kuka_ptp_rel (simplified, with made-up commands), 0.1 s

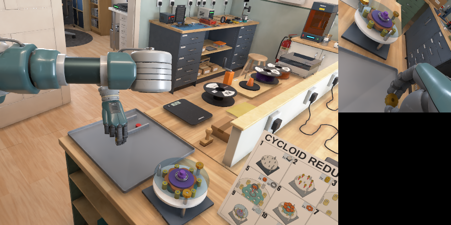R joints 94 40 -118 119 -94 103 10, 380 -189 109, 0 0 -100, -33 -94 0, 17, tips 15 30 124, 23 63 126, 6 63 125, -10 41 56, -22 42 51. Torso joints 775. Base. Camera -46 -775 659, 65 56 -51, 70 -70 12

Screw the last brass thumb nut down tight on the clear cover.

PTP_REL {A1 3.08, A2 3.84, A3 -2.99, A4 2.45, A5 -4.57, A6 -0.77, A7 -6.99}
GRIP(2.7)
